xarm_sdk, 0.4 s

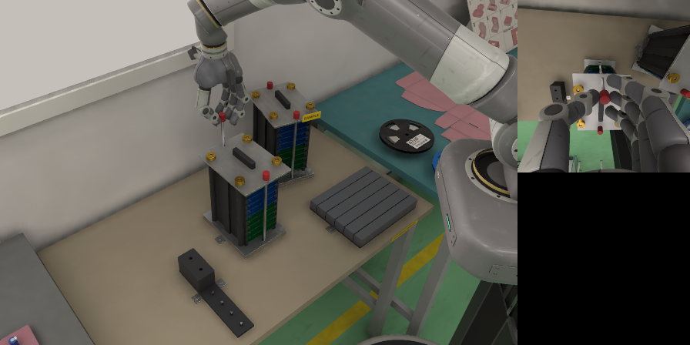R 638 -321 1102, -4 -4 -100, -68 -73 6, 14, tips 0 -18 176, 30 13 178, 0 19 179, -30 14 178. Base. Camera 419 706 1826, 9 -75 -66, -99 -13 1
arm.set_servo_cartesian([637.9, -321.5, 1102.3, 176.4, 0.2, -42.7])
arm.set_gripper_position(77)
arm.move_thumb(0.0, -18.4, 176.4)
arm.move_index(30.3, 13.0, 177.9)
arm.move_middle(0.0, 18.7, 179.2)
arm.move_ring(-30.3, 14.2, 177.6)
base.move(0.0, 0.0, 0.0)

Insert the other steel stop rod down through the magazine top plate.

arm.set_servo_cartesian([637.1, -320.5, 1081.9, 176.5, -0.1, -42.7])
arm.set_gripper_position(0)
arm.move_thumb(0.0, -14.6, 175.0)
arm.move_index(30.3, 12.9, 177.9)
arm.move_middle(0.0, 12.7, 177.2)
arm.move_ring(-30.3, 14.3, 177.5)
base.move(-0.1, 0.0, 0.0)
